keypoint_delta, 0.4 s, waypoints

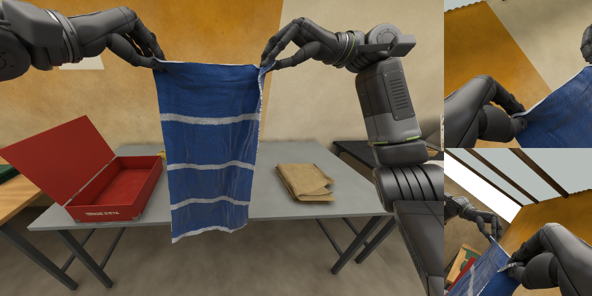R 104 1 380, -82 57 3, -57 -82 2, 0, tips 15 40 125, 22 51 126, 4 51 127, -12 47 122, -28 49 109. L -135 -1 366, 43 57 70, -30 82 -49, 0, tips 14 -41 124, 22 -52 126, 6 -54 127, -13 -47 121, -28 -49 110. Base. Head -3 29. Camera 634, 0 50 87, 100 0 0

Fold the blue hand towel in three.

R499502508501501499501501499t507542475i496474487m502485491r500501500l500501500 L499502508501501499501501499t506460476i497526487m499515492r500500500l500500500 B499501500
